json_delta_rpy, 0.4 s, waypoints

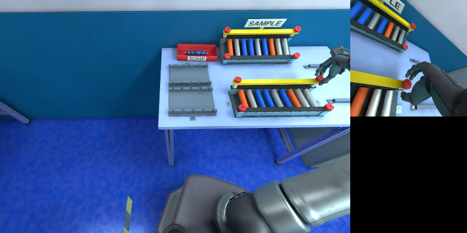R 695 -247 92, 0 0 -100, 100 2 0, 41, tips 15 19 125, 24 75 125, 6 75 125, -10 41 66, -21 39 59. Base. Camera 7 176 574, 50 18 -85, 34 -94 0

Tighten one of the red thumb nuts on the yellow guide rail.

{"arm": {"position": {"x": -0.1, "y": -0.1, "z": -0.1}, "rotation": {"roll": 0.0, "pitch": 0.0, "yaw": -0.1}, "grip": 0.08, "thumb": {"thumb_x": 1.5, "thumb_y": 26.2, "thumb_z": -6.3}, "index": {"index_x": -1.2, "index_y": -15.7, "index_z": -2.5}, "middle": {"middle_x": -0.5, "middle_y": -15.1, "middle_z": -2.7}, "ring": {"ring_x": 0.0, "ring_y": 0.0, "ring_z": -2.0}, "little": {"little_x": 0.5, "little_y": 1.0, "little_z": -1.5}}}
